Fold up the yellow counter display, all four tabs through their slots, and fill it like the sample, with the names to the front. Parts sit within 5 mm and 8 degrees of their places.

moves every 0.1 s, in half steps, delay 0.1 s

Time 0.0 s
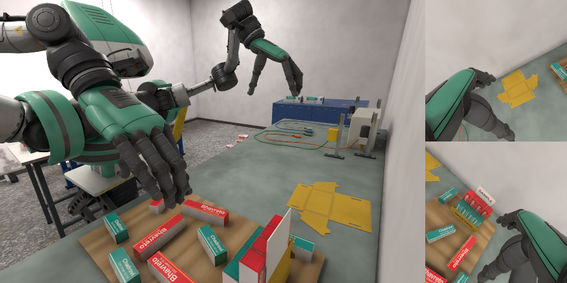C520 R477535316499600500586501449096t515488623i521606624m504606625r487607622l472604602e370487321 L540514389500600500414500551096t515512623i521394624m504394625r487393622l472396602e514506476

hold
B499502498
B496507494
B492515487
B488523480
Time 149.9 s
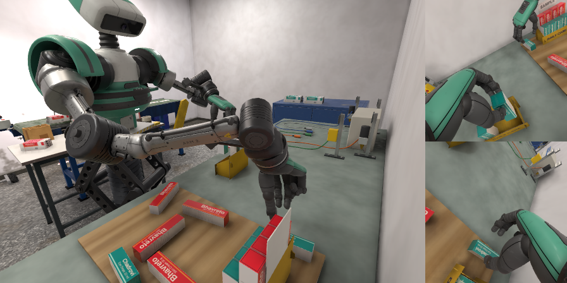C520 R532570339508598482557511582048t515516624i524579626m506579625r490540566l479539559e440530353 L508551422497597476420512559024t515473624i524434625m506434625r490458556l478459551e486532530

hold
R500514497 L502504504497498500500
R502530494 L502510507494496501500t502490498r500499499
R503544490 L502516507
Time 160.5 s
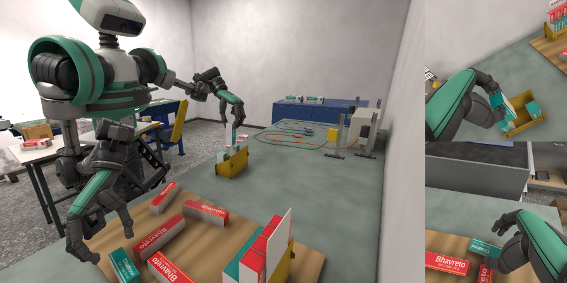C520 R449572324542586471426514434048t515515624i524578625m506578625r490541566l479539559e388568400 L516548433497597476421512560024t515473624i524433625m507434625r490458556l478458551e483527541

R507526490e473494470 L495518496499494494500
R512538487499500502500e471494466 L495522496499494494500
R515542486e476494465 L498522499
R515540486e479494464 L500532500
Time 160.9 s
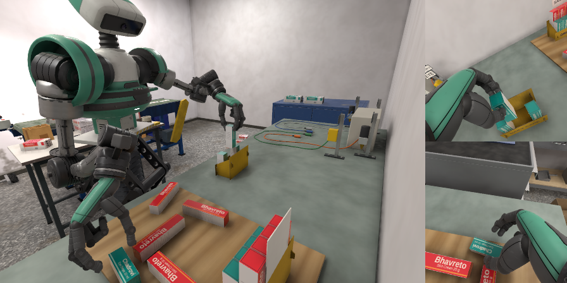C520 R451578322542586470426514434048t515515624i524578625m506578625r490541566l479539559e383567393 L516551433501597475419515557024t515473624i524433625m507434625r490458556l478458551e482529541

R513532490t500503500i500497500m500498500e482492464 L500544503
R510522493t500508500i500492500m500492500e487492470 L500550503t502490498m499505498r500499500
R506514495t500512500i500488500m500489500e491494478 L499550502
R504506498t500508500i500492500m500492500e496496489 L498550499
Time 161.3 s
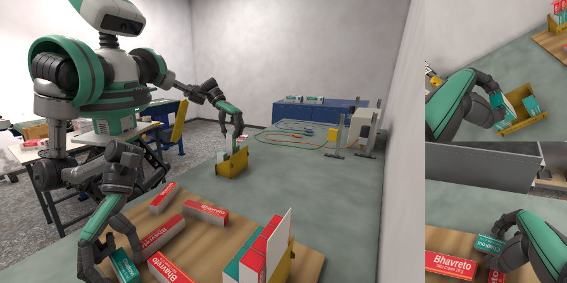C520 R453584320542586470426514434038t515520624i524573625m506573625r490541566l479539559e380566387 L516560433501597475419515557024t516473624i524433625m506434624r490457556l478458551e479532542

R503502502i499499500m500499500 L500548500
R504500505t501507498i499498499m500498499r500500497l500500498 L500532500
R505500504t501509498i499496499m500496499l501500497
Rt501509498i500495499m500495499
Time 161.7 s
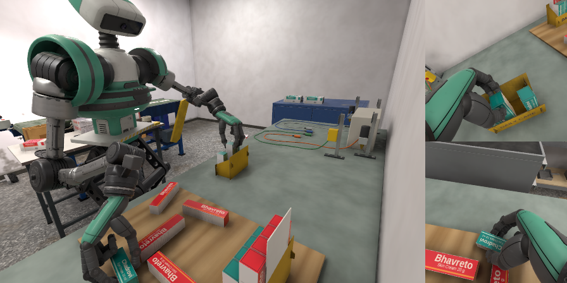C520 R454585320542586470426513434026t515527624i523568625m506569625r490541564l479539558e380566386 L516568433501597475419515557024t516473624i524433625m506434624r490457556l478458551e478534542

Rt500504499i500496499m500497499r500500497l501501497
Rt500505499
Rr500500497l500500498
Ri500497500r500500497l500500498 L500500500
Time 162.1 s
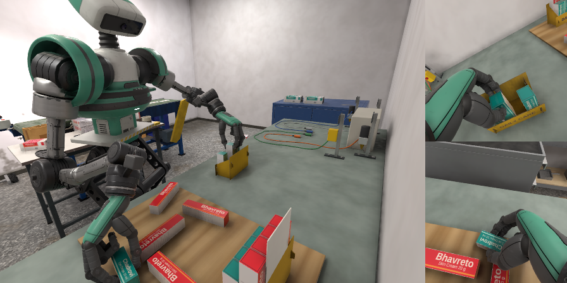C520 R454585320542586470426514434025t515527624i523567625m506568624r490541561l479540555e380566386 L516568433501597475419515557024t516473624i524433625m506434624r490457556l478458551e478534542

L502508501507500500500
R497496500 L503516500512500501500
R490484497t500506499m500497500r499501498l500501498 L503518500510500500500
R481468496 L499514502
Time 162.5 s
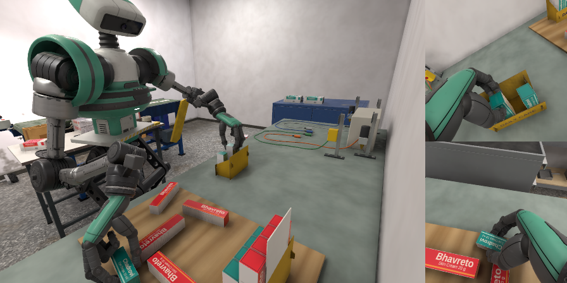C520 R454584320542586470426514434025t515527624i524567625m506568624r491540558l479540553e380566386 L516570433500598480419512557024t516473624i524433625m506434624r490457556l478458551e479535540

R483444502495496496500 L498512503
R499426514487494490500e490496493 L498510503t500492498i499503499m500503499
R542424527479492484500t501507499i499496499m500496499r500502499l500501500e510500487 Lt500497500i500501500m500501500
R581432539473488480500t501508499i499495499m500495499e531504486 L502500501t500501500i500499500m500499500
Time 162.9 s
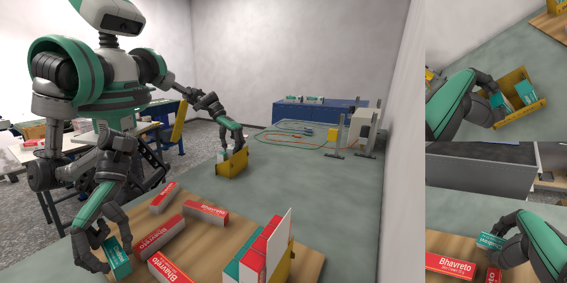C520 R453572321547582467428513431025t515528624i524567625m506568625r490541557l479541552e379565385 L516573433501598481419512558024t516473624i523433625m506434624r490457556l478458551e478535540

R600444557471486478500t501507499i499496499m500496499l500501499e538506493 L503498500t500501500i500499500m500499500
R597456578471488478500e533506502 Lt500502500i500498500m500498500
R581464598472488477500t501509498i500495499m499495498e523506512 L500494500t500502500i500497500m500497500
R564470611472486477500t501510498e511506518 L499490502t500502500m500497500
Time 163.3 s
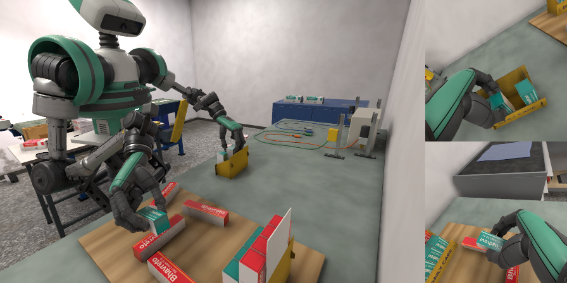C520 R473561334561566456436508423024t515527624i523567625m507567625r490543556l478542551e386566385 L516572433500598481419511558028t516475624i523431625m506432624r490457556l478458551e478535540

R543470622471486476500t501511497i500494499e496504519 L499476502i500499500
R529470627466484475500m500495498e488500516 L498458499t500503500i500499500m500498500r500501502l500501501
R528472626465484474500t501510497e492500511 L502442491501502506500t500508500i500493500m500492500r500502503l500501503
R536474622464482471500e510504510 L506430482502502511500r500501503l500501503
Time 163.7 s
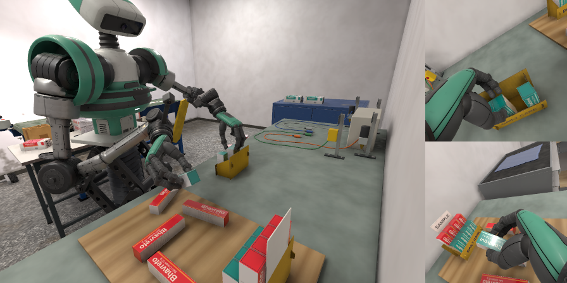C520 R482554359575545451445500416024t515528624i524567626m506567625r490543556l478542551e386567389 L516566433500598481419511558033t516478624i523429625m506429624r490458557l478459552e480533540

R555476614466484472500e539506514 L517418468504500518500i500494500m500494501r500501506l501502506
R572480607470484477500e563508520 L522412451504500525500r500501505l500500503
R584478601471486478500 L526408439504500531500r500500504l500500503
R585480597474488481500 L526412435506502532500r500500502l500500502
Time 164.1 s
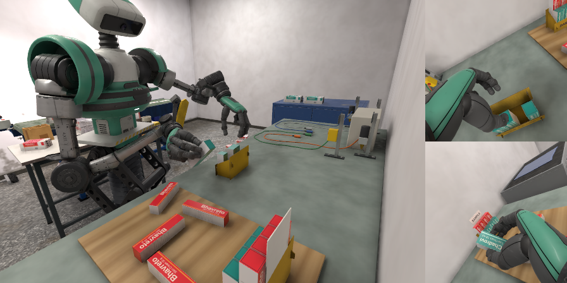C520 R495548382586519453454489412024t515528624i524566626m506567625r490543556l478542551e397568393 L519550426486598483419498558047t515484624i524422625m506422625r490459563l478460557e490527526

R575480586479490484500 L526416429505502534500r500500502l501501503
R562480574487492490500 L525422426505500534500l501500501
R546482555494496495500 L520436430505500534500l501500501
R533486540 L514450438504500531500
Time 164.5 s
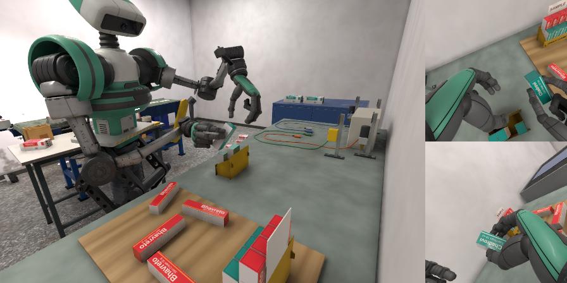C520 R509543400590504456457482411024t515528624i524566626m506567625r490543556l478542551e411567401 L523533411462592487422476558047t516484624i524422625m506422625r490459565l479461559e497516503

R517492520t501507499i499496499m500497499 L504476455504500525500
L494498471503500520500
L494506485
R500500500500498500500 L498502496500498503500
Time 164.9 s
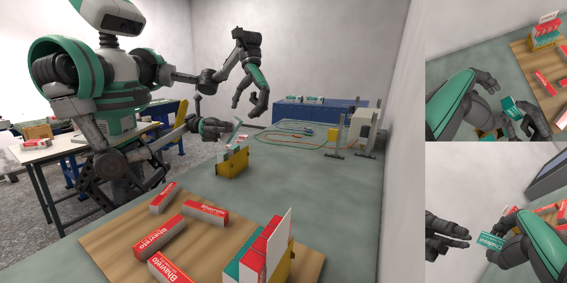C520 R513542403590504456457482411024t516527624i524566626m506567625r490543556l478542551e413567403 L523529403447584490428461558047t516484624i524422625m506422625r490459566l479461559e496512492

R500500500
hold
L497502500
L493514500500498500500
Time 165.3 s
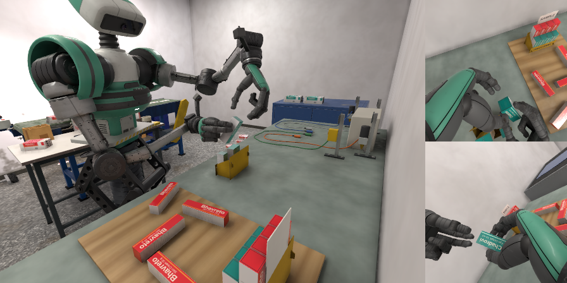C520 R513542403590503457458482411024t516527624i523566626m506567625r490543556l478542551e413567403 L523529403447584490428461557047t516484624i524422625m506422625r490459566l479461559e497512493

L487528500499496502500
L484534501e497520518
L486532499t499497500i500502500m500503500
L488526499t499491500i500508500m500509500
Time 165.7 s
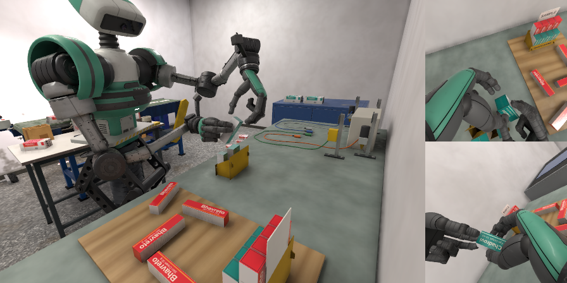C520 R513542403590503457458482411024t516527624i523566626m506567625r490543556l478542551e413567403 L520534403446584488427461556047t516484624i524422625m506422625r490459566l479461559e496515495

L488520499t500488500i500511500m500512500
Lt500493500i500508500m500507500
Lt500496499i500502500m500502499
Lt501493498i500502499m500502498r500500497l500500498
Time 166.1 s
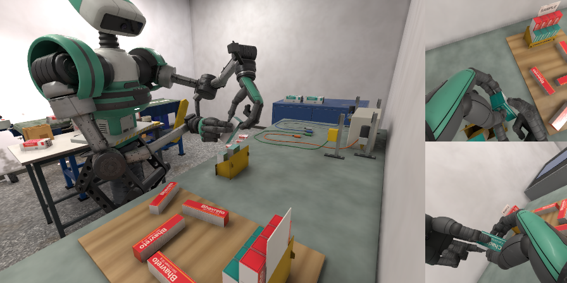C520 R513542403590504457458482411024t515527624i523566626m506567625r490543556l478542551e413567403 L518538402446584488427461556028t515475625i524432625m506432626r490459566l479461559e496517496

L500500500t501490497i500503499m500504498l500500497
Lr500500497
Lt500491498i499504499m500504499r500500497l501499497
Lr500500497
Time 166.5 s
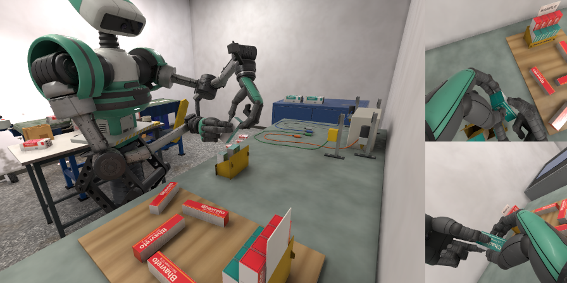C520 R513542403590504457458482411024t516527624i523566626m506567625r490543556l478542551e413567403 L518538403446584488427461556025t515473623i524433625m506433624r490459563l479461557e495517496

Rt500505499i500497499m500498499 Ll501499498
Rt500502500i500499500m500499500 Lt501491498r500500497l500500498
R496500502t500499500i500501500m500501500 Ll500500498
Rt500499500i500501500m500501500 Lm500504499r500499497l500500498
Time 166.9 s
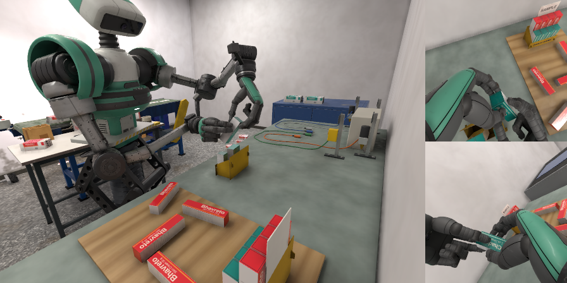C520 R513542403590504457458482411026t515526625i524567626m506567625r490543556l478542551e413567403 L518538403446584488427461556024t515473624i523433625m506434624r490459559l479460554e495517496

R493500502t500498500i500502500m500502500
R488498506t500498500i500503500m500503500 Ll500499498
R480498510t500495500i500506500m500506500r500499501l500499501 Lr499499499
R466498515t500491500i500510500m500509500r500500503
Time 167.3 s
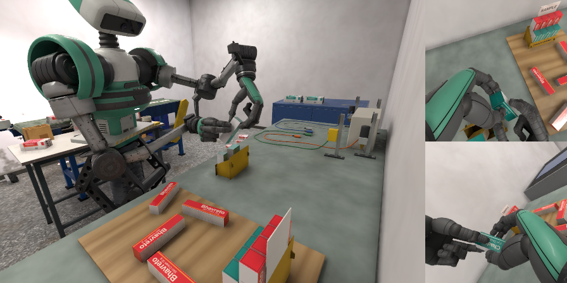C520 R511542404590504457458482411031t515524625i524570626m506570625r490543556l478542551e411567403 L519538402446584488427461556024t515473624i523433625m506434624r490458557l479459552e495517496

R454500515502502501500i500508500m500507500r500499504l501498505 L500496500
R438508499509502512500r500497505l501499503 L504484505499500494500
R432518474517504520500r500498506l501499506e442510491 L505472516497500488500
R434532441528508533500e438508489 L498470543493500472500
